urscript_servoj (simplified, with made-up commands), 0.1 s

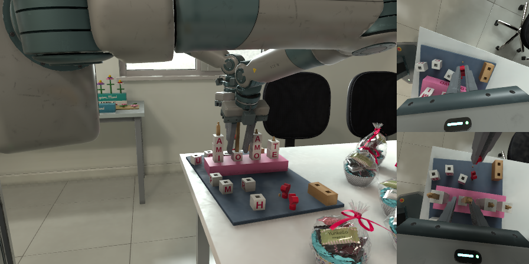R joints 93 20 -108 108 -101 52 21, 569 50 867, 13 35 -93, 94 -34 0, 41. L joints 100 30 -117 94 97 -67 -23, 644 179 865, 1 0 -100, 99 13 0, 13. Torso joints 685. Base. Camera 20 -628 1151, 49 83 -26, 86 -51 0
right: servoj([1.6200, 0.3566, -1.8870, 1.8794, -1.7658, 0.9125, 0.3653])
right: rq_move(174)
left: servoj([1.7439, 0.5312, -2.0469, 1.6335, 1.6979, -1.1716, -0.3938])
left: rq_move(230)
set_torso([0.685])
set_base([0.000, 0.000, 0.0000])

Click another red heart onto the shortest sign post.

right: servoj([1.6733, 0.4286, -1.8920, 1.9416, -1.6937, 0.9821, 0.3494])
left: servoj([1.7790, 0.4913, -2.0334, 1.6349, 1.7356, -1.2056, -0.1631])
left: rq_move(255)
set_base([0.000, 0.000, 0.0001])
